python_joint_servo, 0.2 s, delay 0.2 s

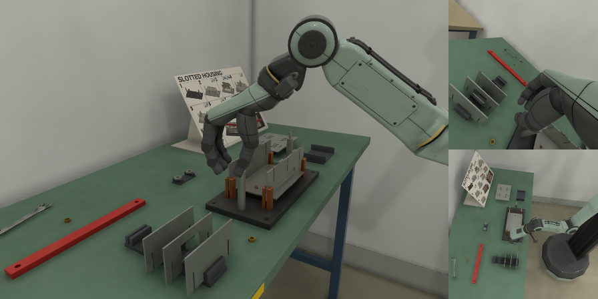R joints 5 18 108 -9 -87 11, 672 -66 160, 5 -3 -100, 95 -32 6, 18, tips 19 38 149, 28 75 149, 5 75 149, -16 75 146. Torso joints 692. Base. Camera 623 491 390, 10 -94 -33, -100 -10 -2
arm.servo_j([0.086, 0.313, 1.891, -0.160, -1.516, 0.188])
arm.gripper.move(0.018)
arm.move_thumb(0.019, 0.038, 0.149)
arm.move_index(0.028, 0.075, 0.149)
arm.move_middle(0.005, 0.075, 0.149)
arm.move_ring(-0.016, 0.075, 0.146)
torso.move(0.692)
base.move(0.000, 0.000, 0.000)

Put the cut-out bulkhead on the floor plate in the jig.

arm.servo_j([-0.069, 0.394, 1.681, -0.254, -1.412, 0.348])
arm.move_ring(-0.016, 0.076, 0.146)
base.move(0.000, 0.000, 0.001)
